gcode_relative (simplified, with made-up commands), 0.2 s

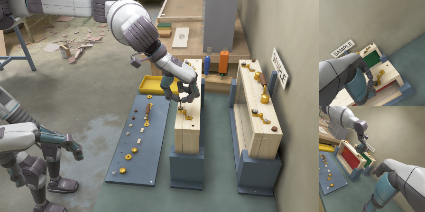R 620 -516 347, 25 15 -96, 84 46 29, 119, tips 21 -14 152, 30 130 154, 6 130 155. L 891 -170 279, 0 0 -100, -100 0 0, 0, tips 24 -46 132, 27 -69 135, 9 -55 84. Base. Camera 952 -829 783, -16 77 -62, 99 15 -6

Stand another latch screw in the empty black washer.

T2 G91 G1 X-0.6 Y-1.8 Z-3.0 A-2.9 B0.3 C0.0 S0.0
